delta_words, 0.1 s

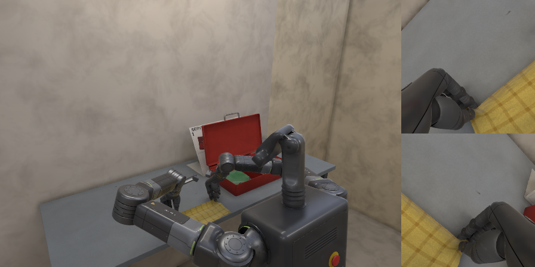R 58 759 1156, 13 98 -17, -65 21 73, 0, tips 16 40 125, 24 51 126, 4 48 126, -13 47 122, -27 49 109. L -120 758 1034, 12 98 -18, 45 -22 -86, 0, tips 11 -40 124, 22 -49 125, 4 -53 126, -12 -47 122, -27 -49 110. Base. Camera 782, 0 34 94, 100 1 0

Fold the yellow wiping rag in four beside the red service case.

R left 22 down 2 away 31 tipnear 1 tipright 1t501523491i495486494m501493496r500499500l500499500 L left 22 down 3 away 31 tipnear 1 tipright 1t507476490i498513494m501508496r500500500l500500500 B500500500
